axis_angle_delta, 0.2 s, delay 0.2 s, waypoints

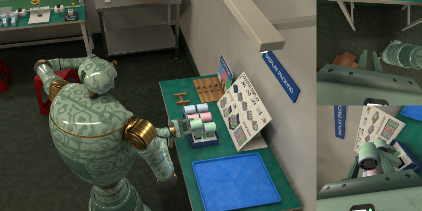R 470 -262 178, 85 -51 -9, -35 -44 -83, 57. L 454 316 213, 22 -37 -90, -87 -50 0, 14. Base. Camera -567 -765 1489, 57 41 -71, 56 -83 -2

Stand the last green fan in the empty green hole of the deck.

right position: 0.0 0.0 -0.6; rotation: 0.67 0.74 0.00 0.5; gripper: 4.7
left position: 0.0 0.0 0.1
base: 0.0 0.0 -0.1
